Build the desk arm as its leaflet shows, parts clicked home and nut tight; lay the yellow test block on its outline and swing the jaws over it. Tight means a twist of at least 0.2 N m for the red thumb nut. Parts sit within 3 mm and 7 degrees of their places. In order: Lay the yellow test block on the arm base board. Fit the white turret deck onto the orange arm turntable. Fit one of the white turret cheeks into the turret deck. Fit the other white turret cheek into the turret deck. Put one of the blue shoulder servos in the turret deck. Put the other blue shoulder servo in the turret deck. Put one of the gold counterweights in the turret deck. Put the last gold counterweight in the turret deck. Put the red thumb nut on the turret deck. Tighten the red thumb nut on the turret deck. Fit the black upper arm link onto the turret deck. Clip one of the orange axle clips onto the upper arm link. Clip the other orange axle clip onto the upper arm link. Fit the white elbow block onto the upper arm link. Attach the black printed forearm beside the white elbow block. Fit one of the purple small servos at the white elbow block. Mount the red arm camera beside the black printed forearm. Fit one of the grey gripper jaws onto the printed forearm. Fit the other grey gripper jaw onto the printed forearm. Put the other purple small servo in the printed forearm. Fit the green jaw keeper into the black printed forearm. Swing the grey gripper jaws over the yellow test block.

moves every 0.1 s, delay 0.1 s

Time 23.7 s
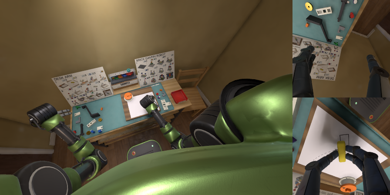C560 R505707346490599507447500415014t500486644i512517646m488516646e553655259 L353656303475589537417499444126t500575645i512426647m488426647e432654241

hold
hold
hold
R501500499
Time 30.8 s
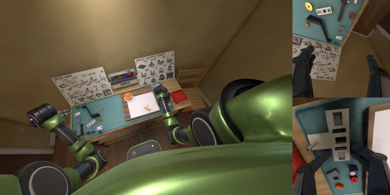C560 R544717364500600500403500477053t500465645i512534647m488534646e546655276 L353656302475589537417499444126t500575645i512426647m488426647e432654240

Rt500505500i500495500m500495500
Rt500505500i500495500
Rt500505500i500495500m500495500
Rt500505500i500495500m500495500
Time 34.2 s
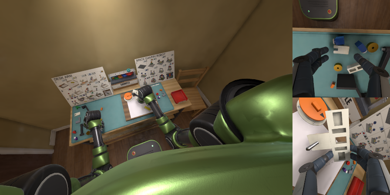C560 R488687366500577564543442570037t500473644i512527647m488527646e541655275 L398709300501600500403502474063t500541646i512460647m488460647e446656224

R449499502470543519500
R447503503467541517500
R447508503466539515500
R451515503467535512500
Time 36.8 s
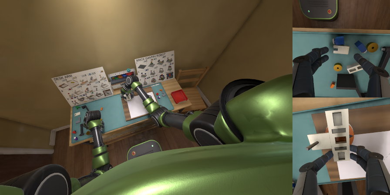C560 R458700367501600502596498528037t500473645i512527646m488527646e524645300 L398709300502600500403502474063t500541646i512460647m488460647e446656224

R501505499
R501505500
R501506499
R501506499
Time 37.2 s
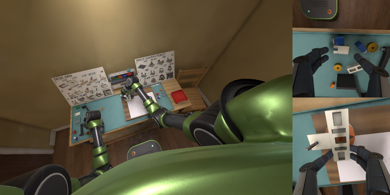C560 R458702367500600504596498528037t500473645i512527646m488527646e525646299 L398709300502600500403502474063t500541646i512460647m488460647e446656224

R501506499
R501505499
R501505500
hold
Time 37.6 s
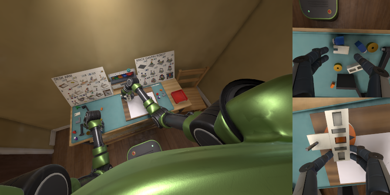C560 R458704367500600504596499528037t500473645i512527646m488527646e525646299 L398709300502600500403502474063t500541646i512460647m488460647e446656224

hold
hold
hold
R501503500499499499500
R501503500498499499500
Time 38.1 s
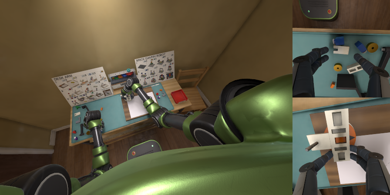C560 R458704367500600504596499528037t500473645i512526646m488527646e524646299 L398709300502600500403502474063t500541646i512460647m488460647e446656224

R500505500
R501507500
R501509499
R501511499
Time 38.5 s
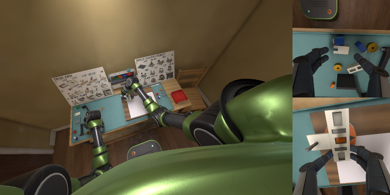C560 R458704368501600503596499529037t500473645i512527646m488527646e524645301 L398709300501600500403502474063t500541646i512460647m488460647e446656225

hold
Rt500515495i500488497
hold
hold
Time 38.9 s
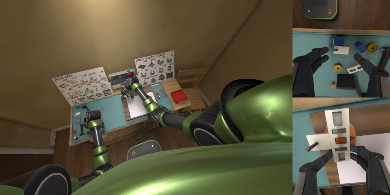C559 R457704368501600503596499529037t500474645i512527645m488527646e523645301 L398709301501600500403502474063t500541646i512460647m488460647e446656225

R501510499499500500500
hold
R500500500500500500500
hold
hold
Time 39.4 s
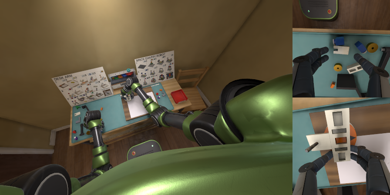C559 R458704368501600503596498529037t500474644i512527645m488527646e523645301 L398709300501600500403502474063t500541646i512460647m488460647e446656225

hold
R501499499
hold
hold
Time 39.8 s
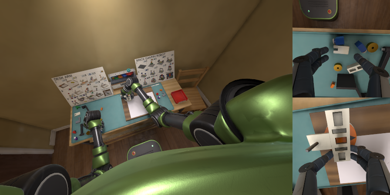C560 R458704367501600503596498529037t500474644i512528646m488528646e524645300 L398708300502600500403502474063t500541646i512460647m488460647e446656224

hold
R501499499
hold
hold
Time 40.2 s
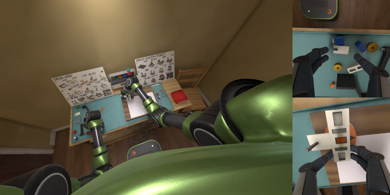C560 R458703367501600503596498529037t500474644i512527646m488528646e524645300 L398709300502600500403502474063t500541646i512460647m488460647e446656224

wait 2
Rt500508498i500493499m500493499
Rt500501500i500499500m500499500
Rt500499500i500501500m500501500
Rt500498500i500503500m500503500
Rt500497500i500504500m500504500
Ri500503500m500503500
Rt500497500i500501500
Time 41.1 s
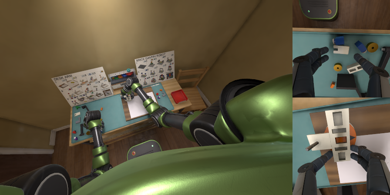C560 R458704367501600503596498529044t500470645i512531646m488531646e524645299 L398709300502600500403502474063t500541646i512460647m488460647e446656224

Rt500497500i500501500m500501500
Rt500497501
Rm500501500
hold
R501497500499500500500
R501492501499502499500
R501483503499505497500
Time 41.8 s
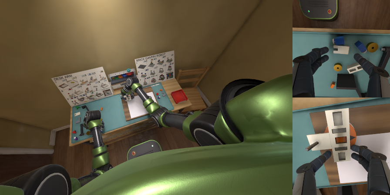C560 R458703367501600503596498529049t500466645i512532646m488533646e524645300 L398709300502600500403502474063t500541646i512460647m488460647e446656224

R503476509499511492500t500499500i500501500
R505474519500521485500
R506481524500525482500
R505496520501521486500
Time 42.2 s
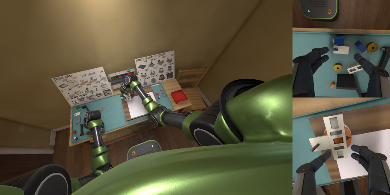C560 R459698369508600501598492520050t500466645i512533646m488533646e522644302 L398709300502600500403502474063t500541646i512460647m488460647e446656224

R503506512501513492500
R502508505501506496500
hold
hold
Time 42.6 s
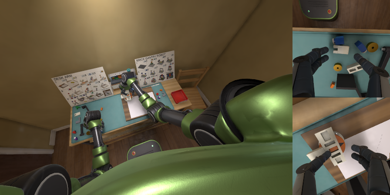C560 R460698374520598499598480502050t500466645i512533646m488533646e518640306 L399709300502600500403502474063t500541646i512460647m488460647e447656223

hold
hold
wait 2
R501498500501500500500
hold
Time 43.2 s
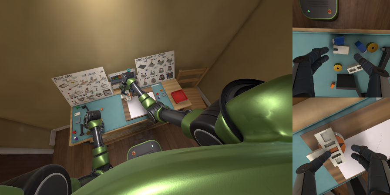C560 R460698375521598499598479501050t500466645i512533646m488533646e518640306 L398709300502600500403502474063t500541646i512460647m488460647e446656224

R501500499
R501503499
R501505499
R501506499
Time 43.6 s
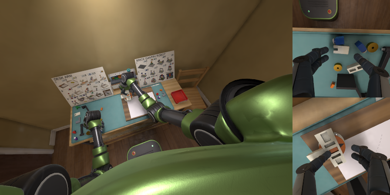C560 R460698375521598500598479501050t500466645i512533646m488533646e518640306 L398709300502600500403502474063t500541646i512460647m488460647e446656224

R501508499
R502509499
R502511499t500498501
R503512499
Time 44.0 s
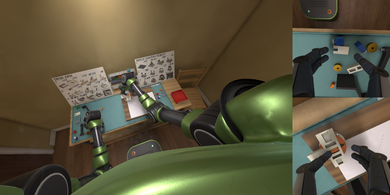C560 R459699375519598500598481501048t500468644i512533646m488533646e518640307 L398709300502600500403502474063t500541646i512460647m488460647e446656224

R502500500500500499500t500496502
Rt500494502
Rt500493502
hold
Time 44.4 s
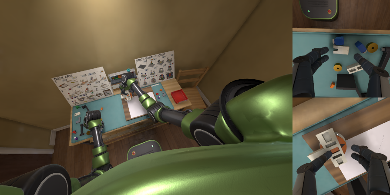C560 R460698375519598500598481501048t500468645i512533646m488533646e518640306 L398709300502600500403502474063t500541646i512460647m488460647e446656224

Rt500494501
Rt500494501
R502499499500501499500t500494501 L501497499
R502491499t500494501 L501489499
R506482499t500494501 L501485499
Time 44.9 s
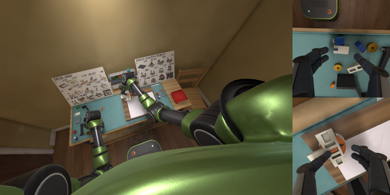C560 R460698375520598500598480501051t500465646i512533646m488533646e518640306 L398708300502600500403502474063t500541646i512460647m488460647e446656224

R517475500502503500500t500498500 L501495499
R534471502504506502500t500503499 L501507499
R555470504507511504500t500504499 L501511499
R572468506510514506500
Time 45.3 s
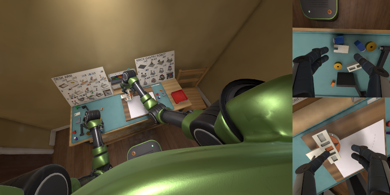C560 R466691375519598502598481497053t500463646i512533646m488533646e521642304 L399707299502600500403502474063t500541646i512460647m488460647e447656223

R584467508513518507500
R589467508515520507500t500501500
R591466508517522506500 L501500499
R591466507517522505500
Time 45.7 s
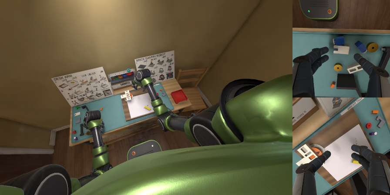C560 R490681378513598512597490477051t500465646i512533646m488533646e533649294 L398709300502600500403502474063t500541646i512460647m488460647e446656224

R590466507518522504500
R590466507518522503500
R589467508517520502500
R584469508515518501500
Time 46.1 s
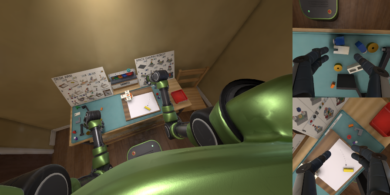C560 R521670382512595529588503452051t500465646i512533646m488533646e545654281 L398709300502600500403502474063t500541646i512460647m488460647e446656224

R571474507511514500500
R553480505508510500500
R532487502
R516493501
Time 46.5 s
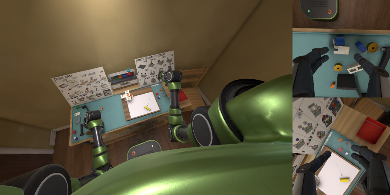C560 R539663384515592537581510442051t500465646i512533646m488533646e548655278 L398709300502600500403502474063t500541646i512460647m488460647e446656224

hold
hold
hold
L500505499t500498500i500502500m500502500
L499510500
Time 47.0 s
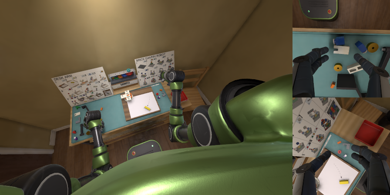C560 R541662384516591537580510441051t500465646i512533646m488533646e548655278 L398709300502600500403502474063t500541646i512460647m488460647e446656224

L499516500500499501500t500494499i500504499m500504499
L499520500t500499500i500501500m500501500
L499520500t500495500i500504500m500504500
L500517499t500500501i500501500m500501500
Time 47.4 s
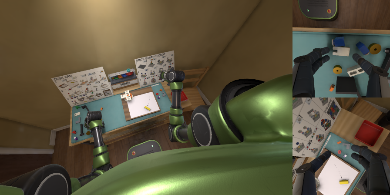C560 R541662384516591537580510441051t500465646i512533646m488533646e548655278 L398714300501600500404501473057t500537645i512463646m488463646e446656224

L500511500
Lt500501500
hold
hold
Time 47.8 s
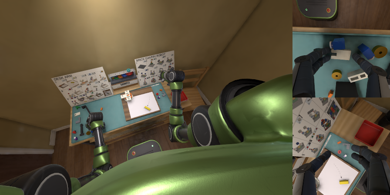C560 R541662384516591537580510441051t500465646i512533646m488533646e548655278 L398717300501600500404501473055t500537646i512464646m488464646e446656224

L500500499t500496500i500504500m500504500
Lt500495500i500505500m500505500
Lt500495500
Lt500495500i500505500m500505500
Lt500498499i500501500m500501500
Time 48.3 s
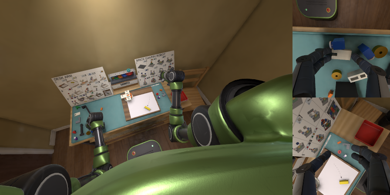C560 R541662384516591537580510441051t500465646i512533646m488533646e548655278 L398717300500600500404500473048t500534646i512468646m488468646e446656224

Lt500495499i500503500m500503500
Lt500494499
Lt500494499i500504499m500504499
Lt500494499
Li500504499m500504499
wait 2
L503500503500503500500
L506500508500506500500
L508500513500510500500
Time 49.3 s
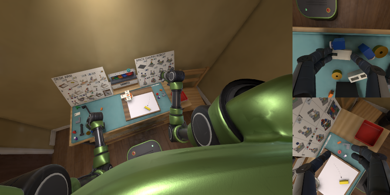C560 R541662384516591537580510441051t500465646i512533646m488533646e548655278 L398717301501600500403501474045t500532645i512470646m488470646e446656224

L510500516500512500500
L510500517500513500500
L511500517501513500500
L510500515501512499500
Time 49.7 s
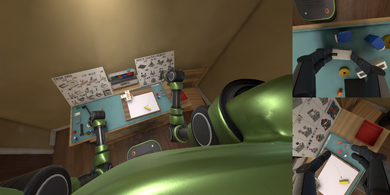C560 R541662384516591537580510441051t500465646i512533646m488533646e548655278 L401717306500600500401500486045t500532645i512470646m488470646e445656226

L509500513501510499500
L506500509500507500500
L503500505500504500500t500496500i500503500m500503500
Lt500499500i500501500m500501500
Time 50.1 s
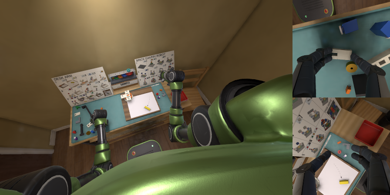C560 R541662384516591537580510441051t500465646i512533646m488533646e548655278 L404717310500600500400500497045t500532645i512470646m488470646e444656227

Lt500501500i500499500m500499500
Lt500502500i500498500m500498500
L500500499t500503500i500497500m500496500
Lt500503500i500497500m500497500
Lt500503500
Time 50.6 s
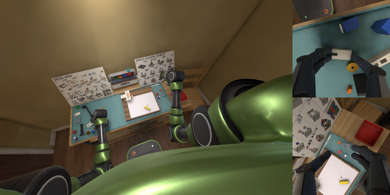C560 R541662384516591537580510441051t500465646i512533646m488533646e548655278 L404717310501600500400501498049t500534645i512467646m488467646e444656227

Lt500503500
hold
Lt500502500
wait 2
R491502491500494500500 L500491499
R480506483501487502500 L500483499501499500500
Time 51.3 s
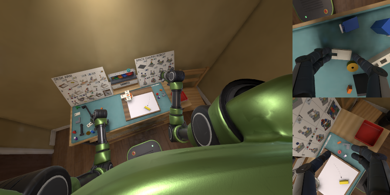C560 R541662384516591538581510442051t500465646i512533646m488533646e548655277 L404717310501600500400501498054t500537645i512466646m488466646e444656227

R463511469502473505500 L500480499506494499500i500499500m500499500
R450516458504461509500t500504500i500497501m500497500 L500483497511489497500t500499500
R440518450507452514500t500504499i500498500 L500488497516484496500
R435520447509448520500t500503500i500498500 L500490496519480495500
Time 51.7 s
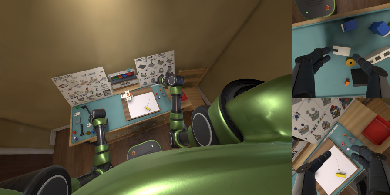C560 R530666375501591542593515467048t500467646i512532647m488532646e548656270 L404712310502600507400503491054t500537645i512465646m488465646e445656225

R433521446512449526500t500505500i500495500m500495500 L499491497521477494500
R433522446514453532500m500495500 L500492497522475493500
R433522446515461538500t500505500i500495500m500495500 L500492497523473493500
R433522446515470541500t500505500i500495500m500495500 L501492497524472492500
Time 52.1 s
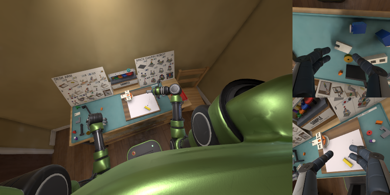C560 R505673358450577540586544525037t500473645i512527646m488526646e549655255 L404709310504595532407515466054t500536645i512465646m488465646e448655217

R431522445513481541500t500505500i500495500m500495500 L501492496526469492500
R431522445511490540500t500505500i500495500m500495500 L501492496527467491500
R431523445508499535500t500501500i500499500m500499500 L501492496527465490500t500499500i500501500
R433523447505505530500t500505499i500497499m500497499 L501491497528463488500
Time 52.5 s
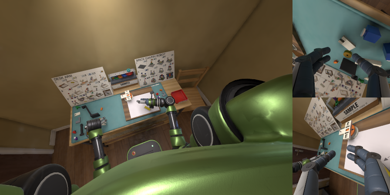C560 R482679341418543537556569545027t500478645i512522646m488521646e552654245 L404707310496582557425536444054t500536645i512465646m488465646e453653208

R439522456502508522500t500501500i500498500m500499500 L502491497529460487500t500496500i500503500m500503500
R446521467500508515500t500505498i500496499m500496499 L502492498529458485500t500498500i500501500m500502500
R457518483499506508500t500510496i500492498m500492498 L503492498529456484500t500497500i500502500m500503500
R466514496t500501500i500499500m500499500 L502492499529455483500t500499500i500501500m500501500
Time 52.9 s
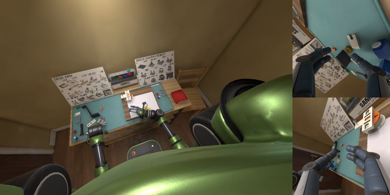C560 R464685330414525544545578543017t500484643i512518645m488517645e560653244 L404704310478563574460563434049t500534645i512467646m488467646e455651201

R477509503t500496502i500502501m500502501 L502492499529453482500t500500501
L502491499529451480500t500499500
L503491500529449478500t500499500
L503490500529447476500
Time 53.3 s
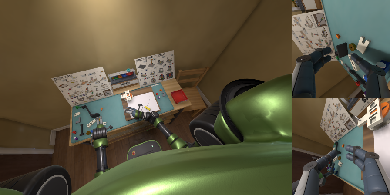C560 R459687331414525545545579542022t500480645i512519646m488519646e560654248 L404700310450547573506586449048t500533646i512467646m488468646e453650196

L503490500528446475500i500501500m500501500
L502489501527445473500i500500501m500500501
L502489501526445471500t500496499i500503500m500503500
L502489502524446470500t500498500
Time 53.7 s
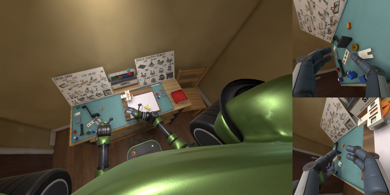C560 R459687331414525545545579542022t500480645i512519646m488519646e560654248 L404697310426546549549587492046t500532645i512468647m488468647e448651199

L501490502523447469500t500497499i500503499m500503499
L500492502521448469500t500501500i500501500m500501500
L500497502520450469500t500500501i500501500m500501500
L499502502518452469500
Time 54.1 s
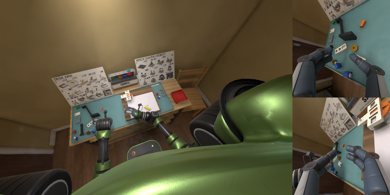C560 R459687331414525545545579542022t500480645i512519646m488519646e560654248 L404695310424560523564567538042t500530645i512470646m488470646e448653204

L499506501516455469500
L498507501515457469500
L498507501513460470500
L498507500512462471500
